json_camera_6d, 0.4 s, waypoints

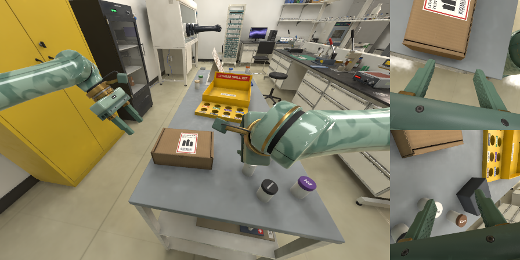R 139 30 386, 6 12 99, 7 -99 11, 60. L -212 -18 457, 51 70 50, -11 63 -77, 60. Base. Head 6 39. Camera 1306, 0 -78 -63
{"right": {"position": [0.139, 0.030, 0.386], "rotation": [-0.996, -0.061, 0.072, 0.069, -0.991, 0.111], "gripper": 0.060}, "left": {"position": [-0.212, -0.018, 0.457], "rotation": [0.855, -0.333, -0.398, -0.112, 0.632, -0.767], "gripper": 0.060}, "base": [0.000, 0.000, 0.000], "head": [0.105, 0.680]}

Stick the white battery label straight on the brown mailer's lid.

{"done": true}
